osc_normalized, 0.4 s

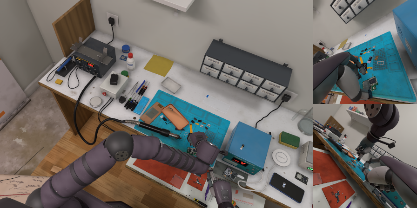R 492 -333 811, 50 30 -81, 70 41 58, 0, tips 35 89 106, 29 117 140, 6 32 67, -9 29 61, -21 30 56. L 612 -214 824, 0 0 -100, -89 -46 0, 7, tips 16 -25 122, 16 -60 123, 7 -35 80, -9 -32 70, -22 -32 62. Camera 75 -186 1932, 51 21 -84, 46 -89 6

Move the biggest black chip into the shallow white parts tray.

[0.000, 0.000, 0.000, 0.000, 0.000, 0.000, 1.00, 0.000, 0.000, 0.000, 0.000, 0.000, 0.000, 0.000, 0.000, 0.000, 0.000, 0.000, 0.000, 0.000, 0.000, 0.000, -0.002, 0.001, -0.086, -0.003, 0.001, 0.005, 0.87, 0.000, 0.000, 0.000, 0.000, 0.000, 0.000, 0.000, 0.000, 0.000, 0.000, 0.000, 0.000, 0.000, 0.000, 0.000]
